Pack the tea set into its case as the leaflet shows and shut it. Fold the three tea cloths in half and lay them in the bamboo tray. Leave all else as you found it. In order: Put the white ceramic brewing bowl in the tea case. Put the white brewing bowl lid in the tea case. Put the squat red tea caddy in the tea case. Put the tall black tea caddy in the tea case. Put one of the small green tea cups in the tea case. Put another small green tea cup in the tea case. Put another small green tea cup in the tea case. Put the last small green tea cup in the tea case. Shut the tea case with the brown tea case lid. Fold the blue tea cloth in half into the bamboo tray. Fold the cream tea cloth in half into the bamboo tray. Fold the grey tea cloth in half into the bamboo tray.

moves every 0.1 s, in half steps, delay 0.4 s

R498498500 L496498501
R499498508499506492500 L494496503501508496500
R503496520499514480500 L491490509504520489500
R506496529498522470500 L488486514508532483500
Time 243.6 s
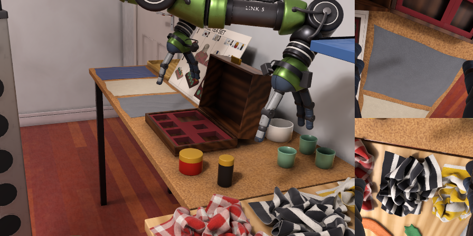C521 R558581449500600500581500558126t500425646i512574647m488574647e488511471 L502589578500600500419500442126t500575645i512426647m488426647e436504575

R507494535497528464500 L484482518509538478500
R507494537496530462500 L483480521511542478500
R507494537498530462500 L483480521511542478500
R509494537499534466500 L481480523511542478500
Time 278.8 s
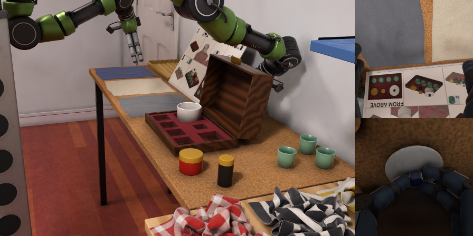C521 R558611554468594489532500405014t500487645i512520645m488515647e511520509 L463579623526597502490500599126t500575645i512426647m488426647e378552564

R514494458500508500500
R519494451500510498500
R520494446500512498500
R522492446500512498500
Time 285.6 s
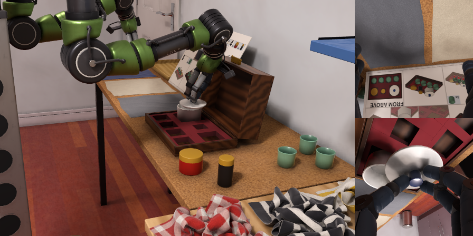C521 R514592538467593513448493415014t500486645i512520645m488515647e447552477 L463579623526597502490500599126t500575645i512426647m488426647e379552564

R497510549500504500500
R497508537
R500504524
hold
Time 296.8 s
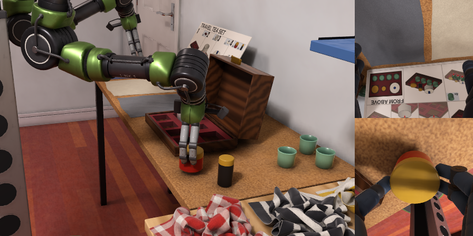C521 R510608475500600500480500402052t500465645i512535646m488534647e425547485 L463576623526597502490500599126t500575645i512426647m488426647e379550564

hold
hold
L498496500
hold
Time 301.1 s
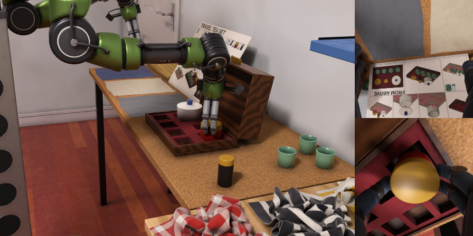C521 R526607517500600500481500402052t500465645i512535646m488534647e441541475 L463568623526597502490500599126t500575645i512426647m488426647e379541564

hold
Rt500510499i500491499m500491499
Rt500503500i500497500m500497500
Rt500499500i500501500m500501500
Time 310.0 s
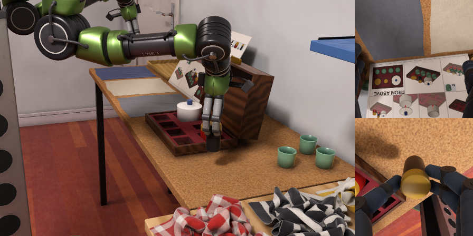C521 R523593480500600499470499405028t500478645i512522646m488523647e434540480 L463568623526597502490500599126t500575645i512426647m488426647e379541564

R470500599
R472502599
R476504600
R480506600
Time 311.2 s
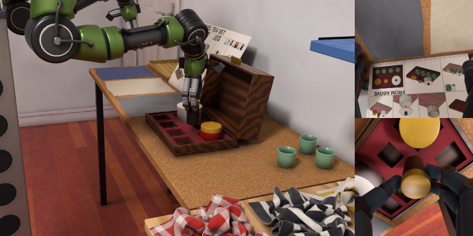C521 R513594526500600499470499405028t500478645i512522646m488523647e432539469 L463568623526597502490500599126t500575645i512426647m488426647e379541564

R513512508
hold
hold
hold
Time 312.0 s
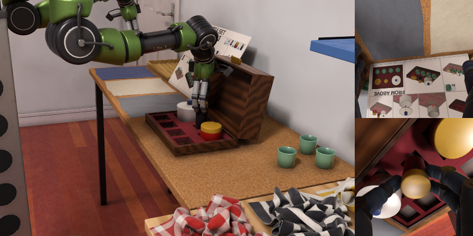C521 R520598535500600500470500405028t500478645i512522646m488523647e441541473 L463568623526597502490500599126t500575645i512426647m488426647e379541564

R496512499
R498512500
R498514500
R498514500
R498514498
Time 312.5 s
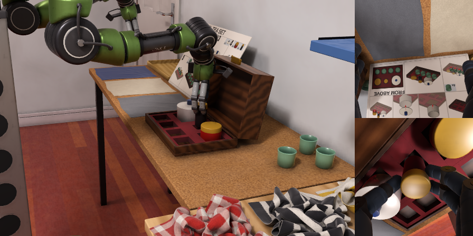C521 R520600535500600500470500405028t500478645i512522646m488523647e441541473 L463568623526597502490500599126t500575645i512426647m488426647e379541564

R498514498
R500512498
hold
hold
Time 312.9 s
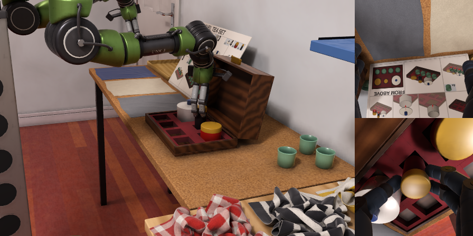C521 R520602535500600500470500405028t500478645i512522646m488523647e441541473 L463568623526597502490500599126t500575645i512426647m488426647e379541564

hold
R498500500
hold
hold
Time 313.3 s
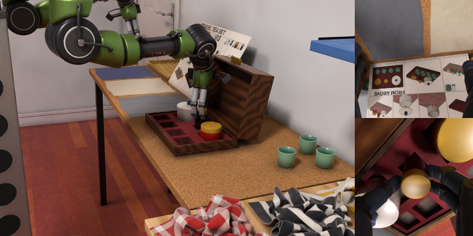C521 R520604535500600500470500405028t500478645i512522646m488523647e441541473 L463568623526597502490500599126t500575645i512426647m488426647e379541564

hold
Rt500508498i500493498m500492498
Rt500503499i500498499m500497499
Rt500499500i500501500m500501500
Rt500498500i500502500m500502500
Rt500497500i500503500m500503500
Rt500496500i500504500m500504500
Rt500490500i500509500m500509500
hold
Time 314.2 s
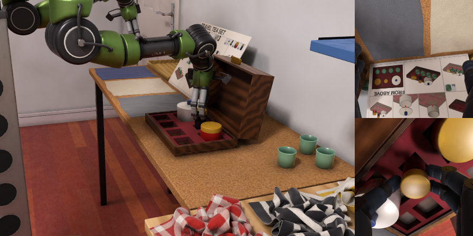C521 R520604535500600500470500405031t500476646i512524646m488524647e441541473 L463568623526597502490500599126t500575645i512426647m488426647e379541564

Rt500494500
hold
hold
hold
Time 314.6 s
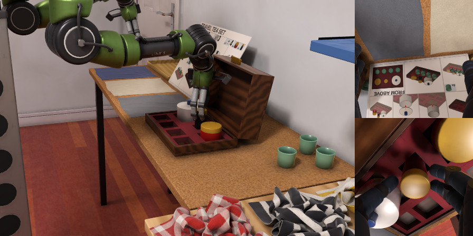C521 R520604535500600500470500405044t500469646i512530647m488530647e441541473 L463568623526597502490500599126t500575645i512426647m488426647e379541564

R498486498t500493500i500508500m500508500
R498472498
R498456498t500494500i500506500
R496440499
R496424501500502498500
R497410505499502496500
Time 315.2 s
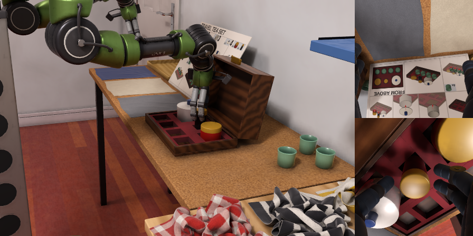C521 R520604535500600500470500405054t500464646i512535647m488535647e441541473 L463568623526597502490500599126t500575645i512426647m488426647e379541564

R496398513499504496500
R497390519497504496500
R498384527497506496500
R503382532497506496500
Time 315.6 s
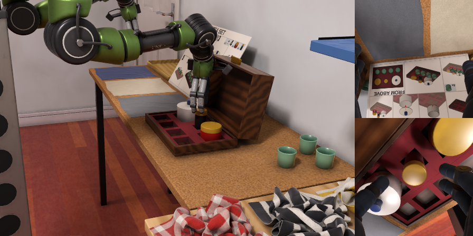C521 R519596535500600500470500405066t500458646i512540646m488541647e441540473 L463568623526597502490500599126t500575645i512426647m488426647e379541564

R514386540497506496500
R525392549497504496500
R541404557497504496500
R556416565495504497500
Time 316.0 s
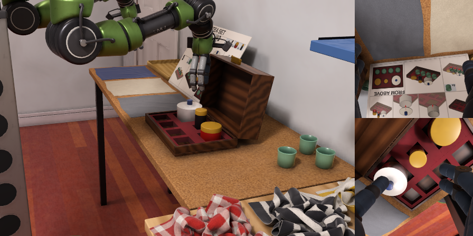C521 R519581537502600499468500405066t500458646i512540646m488541647e442541473 L463568623526597502490500599126t500575645i512426647m488426647e379541564

R571440569495506497500
R583462571495506495500
R593482567
R598494564497504494500
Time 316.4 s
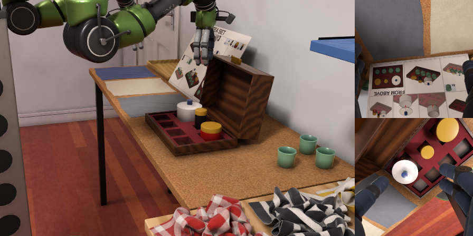C521 R523562545505600498465500406066t500458646i512541646m488541647e452541480 L463568623526597502490500599126t500575645i512426647m488426647e379541564

R602500562497504494500
R604506560495504493500
R601520556495506493500
R594538551495506493500
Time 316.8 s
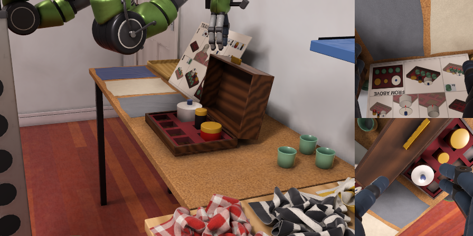C521 R533555555506600495463498407066t500458646i512541646m488541647e466538493 L463568623526597502490500599126t500575645i512426647m488426647e379541564

R583562544
R570582536497504494500
R552598527497504494500
R537610519
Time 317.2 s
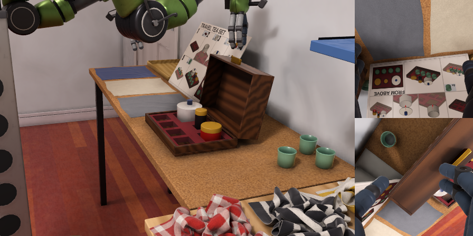C521 R552556566509599492460496408066t500458646i512540646m488541647e478532503 L463568623526597502490500599126t500575645i512426647m488426647e379541564

R522614511
R513612506
R507604503
R504594501
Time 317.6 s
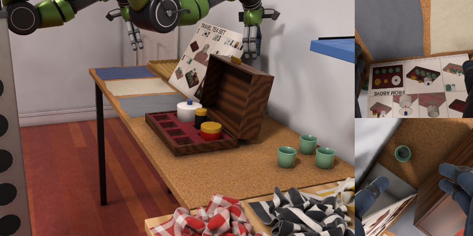C521 R563565572511599489458495409066t500458646i512541646m488541647e485527508 L463568623526597502490500599126t500575645i512426647m488426647e379541564

R502582500
R500570500
R500556498
R498544498
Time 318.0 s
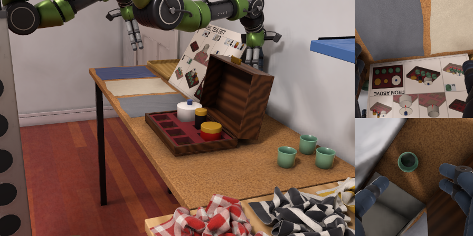C521 R567585575512599488457494410066t500458646i512541646m488541647e487526510 L463568623526597502490500599126t500575645i512426647m488426647e379541564

R498526498
R498514498
hold
hold
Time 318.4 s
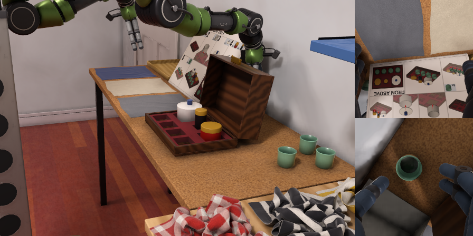C521 R568596575512599488457495410066t500458646i512541646m488541647e488525511 L463568623526597502490500599126t500575645i512426647m488426647e379541564

hold
R500506502
R503516504
R503524508
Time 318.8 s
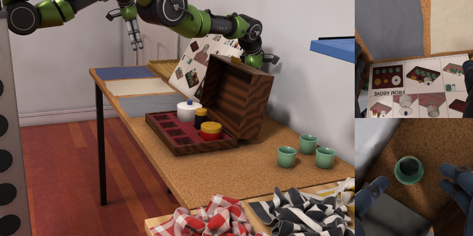C521 R568600575512599489457495410066t500458646i512541646m488541647e489524511 L463568623526597502490500599126t500575645i512426647m488426647e379541564

R505526507
R503526506
R502528502
R500528500
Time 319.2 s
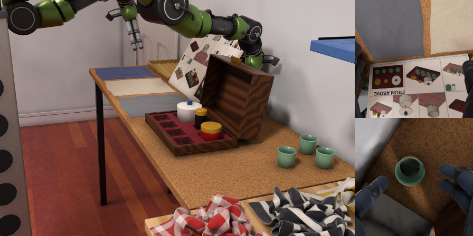C521 R568602576512599489457495410066t500458646i512541646m488541647e490524512 L463568623526597502490500599126t500575645i512426647m488426647e379541564

R500528500
R500526498
R500522498500502500500
R498516498
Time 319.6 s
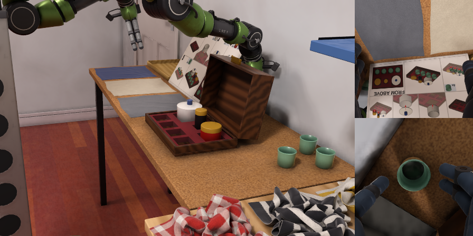C521 R569606577512599489457495410066t500458646i512541646m488541647e492521514 L463568623526597502490500599126t500575645i512426647m488426647e379541564

R498508498
hold
hold
hold
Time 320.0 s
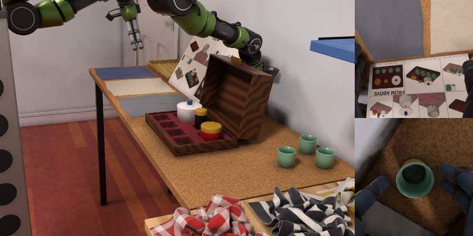C521 R569611577512599488457495410066t500458646i512541646m488541647e495518517 L463568623526597502490500599126t500575645i512426647m488426647e379541564

Rt500504500i500496500m500496500
Rt500505500i500495500m500495500
Rt500505500i500495500
Rt500505500i500495500m500495500
Rt500505500i500495500m500495500
Rt500505500i500495500m500494500
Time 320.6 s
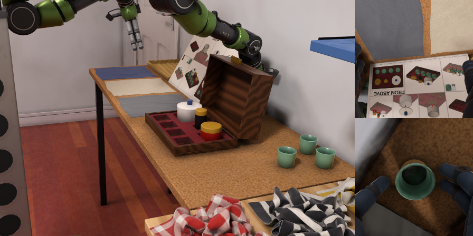C521 R569612577512599488456495410063t500460646i512539647m488540647e496517517 L463568623526597502490500599126t500575645i512426647m488426647e379541564

Rt500505500i500495500m500494500
Rt500505500i500495500m500494500
Rt500505500i500495500m500494500
Rt500501500i500495500m500494500
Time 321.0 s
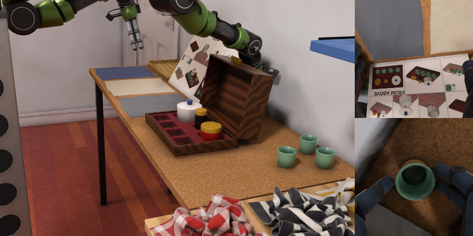C521 R569612577512599488456495410052t500465646i512534647m488535647e496517517 L463568623526597502490500599126t500575645i512426647m488426647e379541564

Rt500503499i500498500m500497499
Rt500508498i500496499m500495498
Rt500513496i500493498m500492497
hold
Rt500512497i500492498m500491498
Rt500511498i500491498m500490498
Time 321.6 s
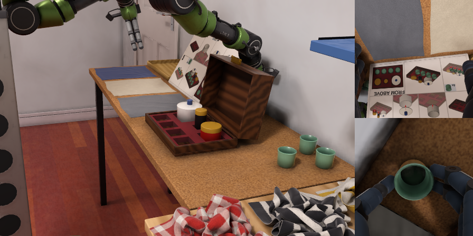C521 R569612577512599488456495410042t500469646i512528647m488528647e496517517 L463568623526597502490500599126t500575645i512426647m488426647e379541564

hold
hold
R498488498
R495476497
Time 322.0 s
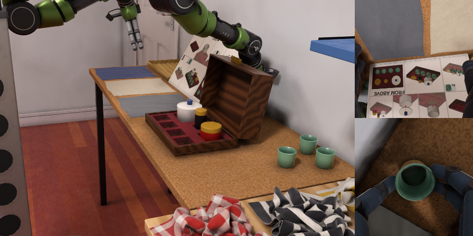C521 R569612577512599488456495410040t500472645i512529647m488528647e496517517 L463568623526597502490500599126t500575645i512426647m488426647e379541564

R495460495
R495444495
R493430493
R493416491500498500500
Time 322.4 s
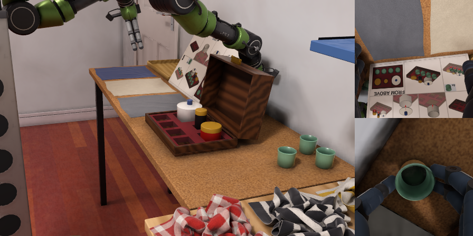C521 R569612577512599488456495410040t500472645i512528647m488528647e496517517 L463568623526597502490500599126t500575645i512426647m488426647e379541564

R493402491
R491390491
R491382491
R488378490500498500500
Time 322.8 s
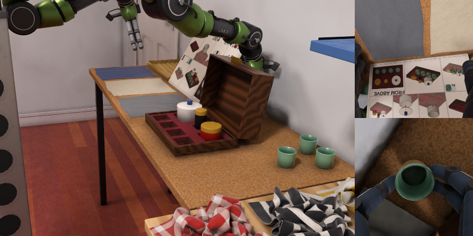C521 R569605576512599489456495410040t500472645i512528647m488528647e491522514 L463568623526597502490500599126t500575645i512426647m488426647e379541564

R486378490
R482378488500496500500
R474380486
R461384481498494502500
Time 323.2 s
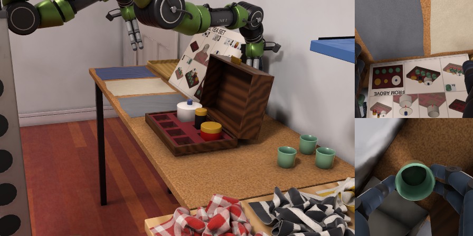C521 R568588575512599489457495410040t500472645i512528647m488528647e487526510 L463568623526597502490500599126t500575645i512426647m488426647e379541564

R448392477498494502500
R433404473498492502500
R416430468500490500500
R399456462500490500500
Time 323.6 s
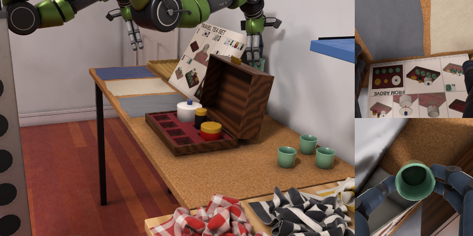C521 R566569574513599489459496409040t500472645i512528647m488528647e485527508 L463568623526597502490500599126t500575645i512426647m488426647e379541564

R387478460500488500500
R383490458498488500500
R383496458498488502500
R383502460498490502500
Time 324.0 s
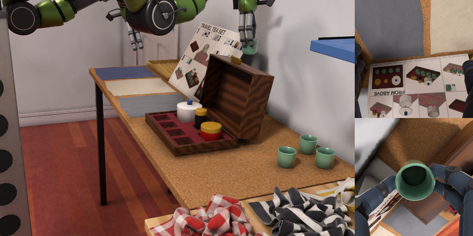C521 R558555570513599490462495408040t500472645i512528647m488528647e482530506 L463568623526597502490500599126t500575645i512426647m488426647e379541564

R386514464500492502500
R388530468500494500500
R393548471
R397562475500496500500
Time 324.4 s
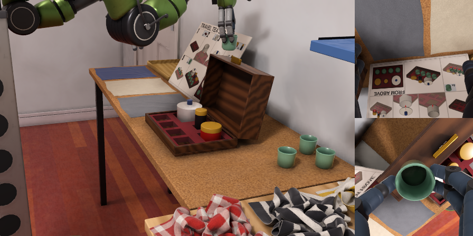C521 R539551563514599490469495405040t500472645i512528647m488528647e470536499 L463568623526597502490500599126t500575645i512426647m488426647e379541564

R406574477
R410582481500496502500
R417588484
R421592485500496502500
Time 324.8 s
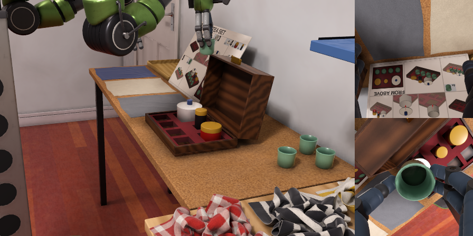C521 R521555558514599491472495404040t500472645i512528647m488528647e458540489 L463568623526597502490500599126t500575645i512426647m488426647e379541564

R428596488
R434598489
R442598492500498500500
R450594493
